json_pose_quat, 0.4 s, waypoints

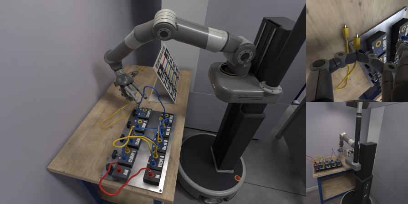R 625 -1 77, -37 34 -86, -70 50 50, 0, tips 0 -12 159, 30 100 174, 0 8 162, -30 94 176. Base. Camera 430 793 747, 6 -76 -65, -100 -6 -2
{"arm": {"position": [0.625, -0.001, 0.077], "rotation": [0.094, 0.434, -0.862, -0.246], "gripper": 0.000, "thumb": [0.000, -0.012, 0.159], "index": [0.030, 0.100, 0.174], "middle": [0.000, 0.008, 0.162], "ring": [-0.030, 0.094, 0.176]}, "base": [0.000, 0.000, 0.000]}

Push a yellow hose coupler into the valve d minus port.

{"arm": {"position": [0.612, 0.029, 0.101], "rotation": [0.038, 0.539, -0.751, -0.380], "thumb": [0.000, 0.007, 0.145], "index": [0.030, 0.095, 0.176], "middle": [0.000, -0.021, 0.139]}}
